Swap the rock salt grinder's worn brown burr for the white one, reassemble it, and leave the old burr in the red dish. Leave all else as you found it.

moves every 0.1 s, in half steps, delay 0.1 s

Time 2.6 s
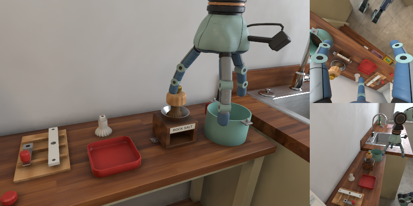C524 R529539347500600501413500450142t500418647i571541647m429541647e576460275

hold
B505502500
B518505500
B532509500
B539511500
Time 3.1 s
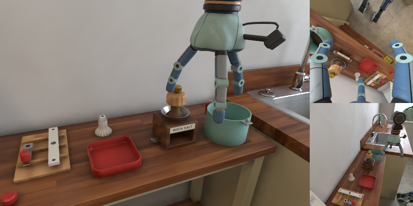C524 R524539352499600501413500450142t500418647i571541647m429541647e571460280

B535510500
B523507500
hold
hold
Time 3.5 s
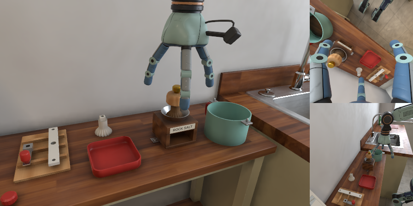C524 R515539360500600501413500450142t500418647i571541647m429541647e562460288

hold
hold
hold
hold
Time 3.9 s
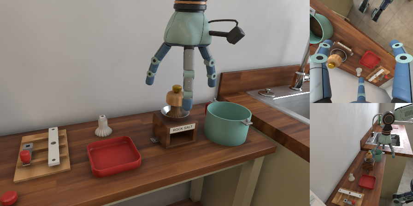C524 R516539360500600501413500450142t500418647i571541647m429541647e563460288

hold
hold
hold
R500498507500506500500t500511500i491495500m509495500
R501498514500516500500t500512500i490494500m510494500
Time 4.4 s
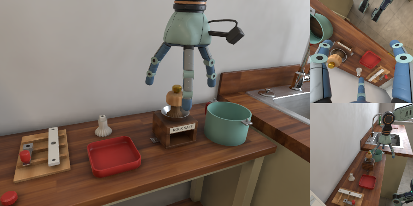C524 R516539360500600501413500450142t500419647i570541647m430541647e563461288

R501496526500528500500t500511500i491495500m509495500
R500494535500538500500t500507499i491495499m509495499
R500494535500542500500t500506500i491495500m509495500
R500492535500546500500t500505500i491495500m509495500
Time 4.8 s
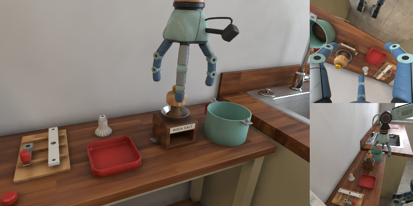C524 R516538367500600501403500476113t500434647i555532647m445532647e560461292

R500492535501546498500t500506500i490494500m510494500
R500494535501546498500t500507500i490494500m510494500
R499496532500546500500t500508500i490494500m510494500
R500494531500546500500t500508500i490494500m510494500
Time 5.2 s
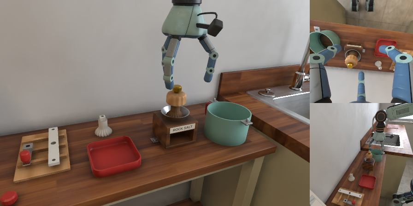C524 R516537373500600501400500507093t500441647i545526647m455526647e557463298

R500494531500546500500t500508500i490494500m510494500
R500494531503546499500t500508500i490494500m511494500
R499496532503546499500t500508500i489494500m511494500
R501496533500548500500t500511500i489494500m511494500
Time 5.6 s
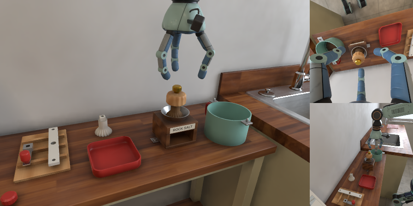C524 R516535380501600501409500542068t500451647i534519647m466519647e554464303

R500498535500546500500t500512500i495497500m505497500
R499498537500546500500t500512500i495497500m505497500
R501504538500546500500t500513500
R502510536501542498500t500504499i493496498m507496498
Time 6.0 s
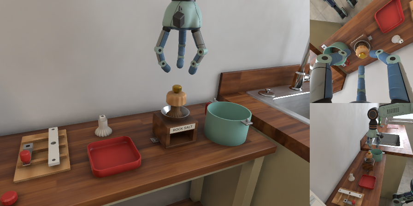C524 R516535388500600500430500571046t500465647i526515647m475515647e552467310

R500514528501528498500t500514495i479488491m520488491
R499518518502516501500t500505499i495497498m505497498
R500514507t500512497i489494495m511494495
R501510503t500497502i511506504m489506504
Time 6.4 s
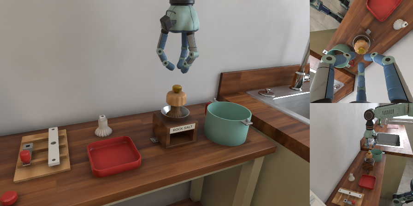C524 R516538394501600500445500583020t500476644i513508643m487508643e550469314

Rt500496502i510506504m490506504
R500502500
hold
hold
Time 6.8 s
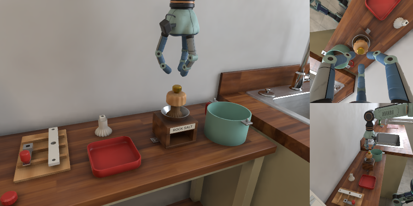C524 R516539394500600501445500583036t500474646i522513646m478513646e550469314

hold
R503514499500518500500
R503532499500536500500
R500544500500554500500
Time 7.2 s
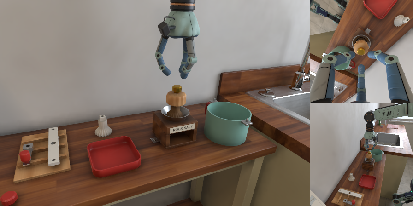C524 R516544394500600501461500592037t500473646i523513647m477513647e550469314

R500548500500564500500
R500540500501552498500
R501528498500532500500
R500514500500516500500
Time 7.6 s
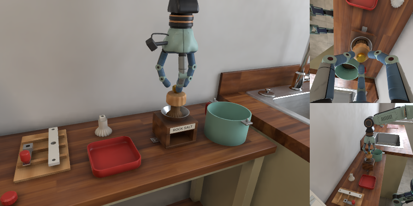C524 R516551394501600500492500600037t500473646i523513647m477513647e550469315

hold
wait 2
Rt500505500i496497500m504498500
hold
Rt500505500i496497500m504497500
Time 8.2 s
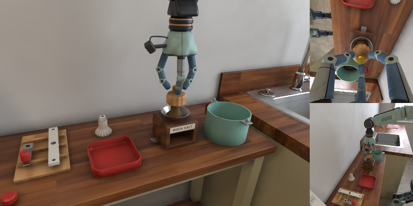C524 R516551394501600500495500600031t500477646i521512647m479512647e550470316

Rt500505500i495498500m504497500
Rt500505500i495498500m504497500
Rt500505500i495498500m505498500
Rt500499500i495497500m501500500
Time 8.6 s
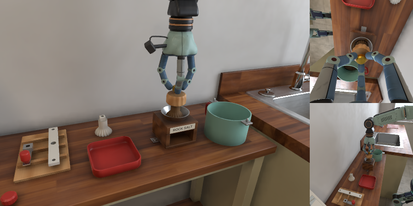C524 R516551394501600500494500600023t500480647i516509648m483510647e550470316

Rt500505498i495497497m506497497
Rt500513494i485491491m515491491
Rt500516492i482490489m519489489
hold
R500500500m517489490
R500500500500494500500
